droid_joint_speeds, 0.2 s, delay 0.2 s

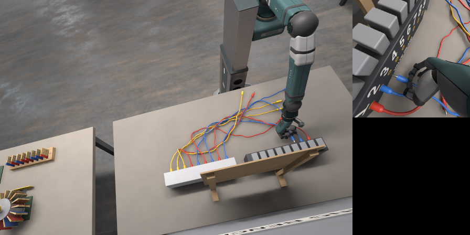R joints 94 69 87 8 100, 47 -597 859, 57 -37 -74, -79 2 -62, 0, tips 19 35 107, 22 50 109, 7 45 62. Torso joints 817. Base. Camera -444 -909 2004, -9 45 -89, 97 -16 -18

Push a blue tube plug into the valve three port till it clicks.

[-0.01, 0.06, -0.29, 0.52, 0.04, 1.00, 0.000, 0.000, 0.000, 0.000, 0.000, 0.000, 0.000, 0.000, 0.000, 0.000, 0.000, 0.000, 0.00]
